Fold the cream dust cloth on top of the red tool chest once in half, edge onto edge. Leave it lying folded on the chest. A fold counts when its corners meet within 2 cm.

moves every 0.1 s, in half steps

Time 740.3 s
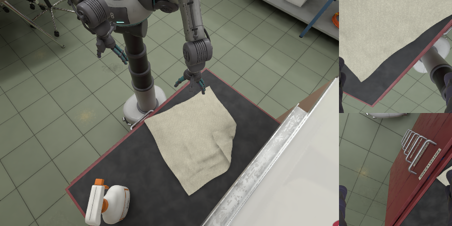C565 R453622357500600500598500478083t500450596i508549597m492549597e415557391 L520634334500600500402500522083t500550596i508451597m492451597e506554374

hold
R500504500 L500506500
R500518500e500518500 L500518500e500518500
R500532500e500534500 L500530500e500534502
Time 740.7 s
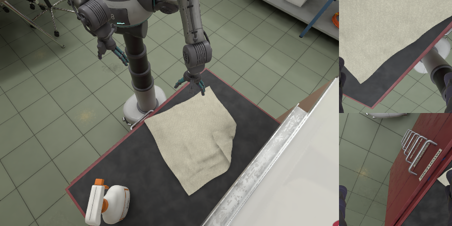C565 R453625357500600500598500478083t500450596i508549597m492549597e415558391 L520637334500600500402500522083t500550596i508451597m492451597e506556373

R500534500e498538502 L500534502e498538504
R500524500e498528502 L500524502e498526502
hold
hold
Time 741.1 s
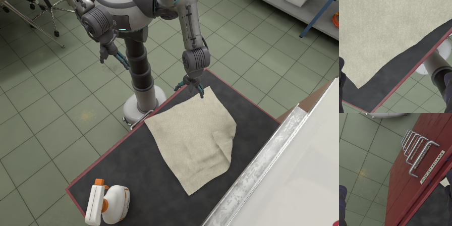C565 R453629357500600500598500478083t500450596i508549597m492549597e415564391 L520641334500600500402500522083t500550596i508451597m492451597e506561374

L500500500
hold
hold
R500502502 L500502500
R500510502e500510500 L500510500e500510500
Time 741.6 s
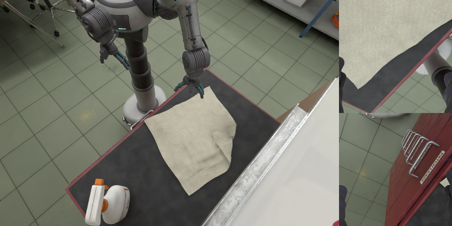C565 R453630357500600500598500478083t500450596i508549597m492549597e415564391 L520641334500600500402500522083t500550596i508451597m492451597e506561374

R500524500e500526500 L500524500e500526502
R500540500e500540500 L500540500e500540500
R498550500e502546498 L500550500e502546496
R498552500e502546498 L498552502e502546496
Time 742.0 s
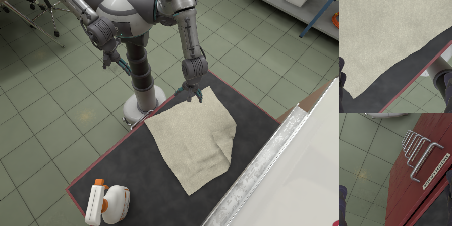C565 R453639357500600500598500478083t500450596i508549597m492549597e415572390 L520651334500600500402500522083t500550596i508451597m492451597e506569373

R500546500e500544498 L498546502e500544500
R500542502e500542500 L500542500e500542500
R500542502e500542500 L500540500e500542500
R500540500e500542500 L500540500e500542500
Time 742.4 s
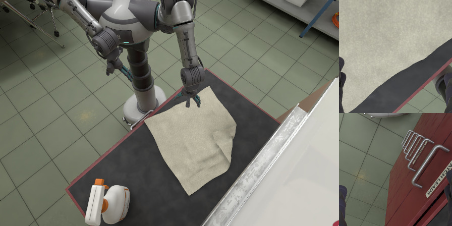C565 R453649357500600500598500478083t500450596i508549597m492549597e415581390 L520660334500600500402500522083t500550596i508451597m492451597e506578373

R500540500e500542500 L500540500e500542500
R500538500e500540502 L500538500e500540502
R500528502e498538504 L500528502e499536506
R500512502e498522504 L500512502e499520506
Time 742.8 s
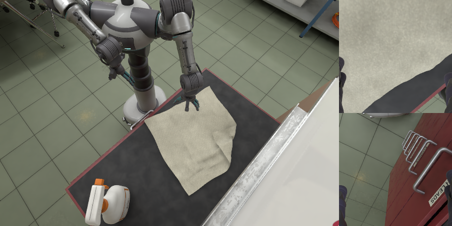C565 R453656357500600500598500478083t500450596i508549597m492549597e415590391 L520667334500600500402500522083t500550596i508451597m492451597e506587374

R500502500 L500502500
hold
hold
hold
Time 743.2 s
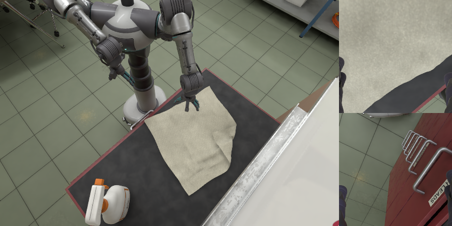C565 R453655357500600500598500478083t500450596i508549597m492549597e415590391 L520667334500600500402500522083t500550596i508451597m492451597e506588374

R501502494498502498500 L499500494496500500500t500499500i500501500m500501500
R503502486495504494500t500501500i500499500m500499500 L497500484492498499500t500494502i500505502m500505502
R506504475493508491500t500505502i500496501m500496501 L493500471488496499500t500499500i500501500m500501500
R507506465493510489500t500501500i500499500m500499500 L492498459484496500500t500496500i500504500m500504500
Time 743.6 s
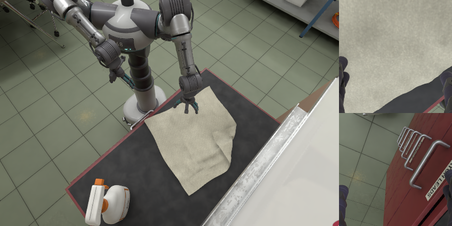C565 R454656353505600496596494474083t500452597i508547597m492547597e415591390 L520667329501600493402502520083t500547597i508453598m492453598e506588373

R508506461491510487500t500504501i500497501m500497501 L492498455480496500500t500497499i500503499m500503499
R508506461491510485500t500512503i500491503m500491503 L494500454480496498500i500503499m500503499
R506506461491512485500t500501499i500499499m500499499 L492498455480496498500t500497499i500504499m500504499
R506506459491512485500t500506501i500495501m500495501 L492498455480494500500t500497500i500504500m500504500
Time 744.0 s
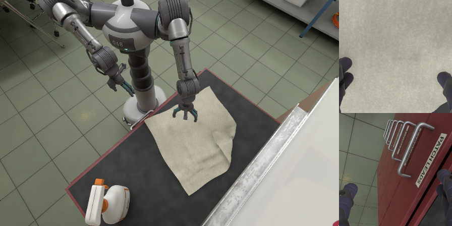C565 R456657344515598489593482467073t500458598i508542598m492542598e414594387 L518667319502598479402506517074t500543596i508458597m492458597e505590371

R508508461493510487500t500494498i500505498m500505498 L492500455480494500500t500497500i500505500m500505500
R508508461493510487500t500498499i500501499m500501499 L492500455480496500500t500497500i500505500m500505500
R508506461493510485500t500505500i500496500m500496500 L492498453480496500500t500497500i500505500m500505500
R508506461493510485500t500499499i500501499m500501499 L492498455480496500500t500497500i500505500m500505500
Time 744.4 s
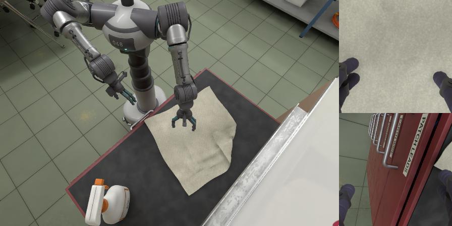C565 R458659335525595483587470461072t500459597i508542598m492542598e414598383 L517667309504594465401509512064t500539596i508464597m492464597e504593368

R508506461493512485500t500500499i500501499m500501499 L492500455480496500500t500497500i500505500m500505500
R508508461492512483500t500507500i500495501m500495501 L492500455480496500500t500496500i500505500m500505500
R508508461492510483500t500500499i500500499m500500499 L492498455480496500500i500505500m500505500
R506506459493510485500t500501500i500499500m500499500 L492500455480496500500t500495500i500505500m500505500
